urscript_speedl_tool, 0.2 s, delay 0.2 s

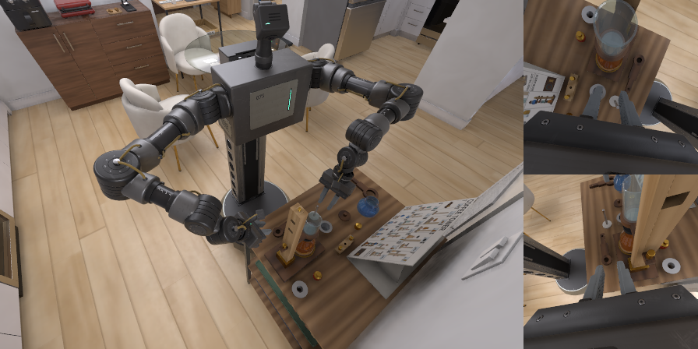R 27 741 377, 57 71 40, 58 -1 -81, 24. L 254 737 480, -24 94 -25, -70 1 72, 30. Base. Camera 953, 2 77 64, 100 -2 0

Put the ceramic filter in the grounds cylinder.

speedl(in_tool([0.000, 0.000, 0.000, 0.00, 0.00, 0.00]), a=5) # right
rq_move(200) # right
speedl(in_tool([-0.124, 0.077, 0.100, 0.02, 0.06, -0.13]), a=5) # left
rq_move(184) # left
set_base([0.000, 0.000, 0.00])
